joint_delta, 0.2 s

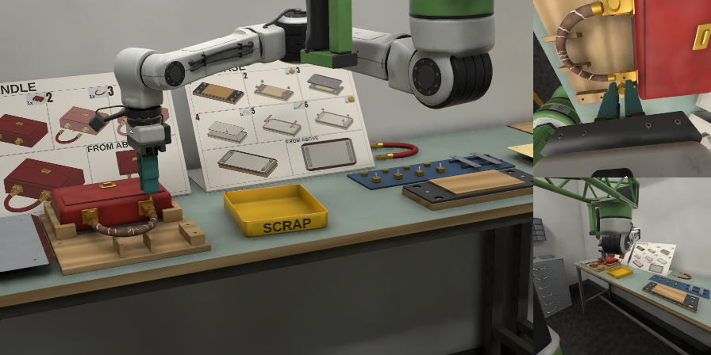R joints -4 96 -94 101 95 -85 -157, 710 409 88, 0 0 -100, 99 -14 0, 14. Torso joints 294. Base. Camera -758 1048 563, 82 -50 -28, -53 -85 -4

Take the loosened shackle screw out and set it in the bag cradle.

R512512494537508512720486 T499 B500500500
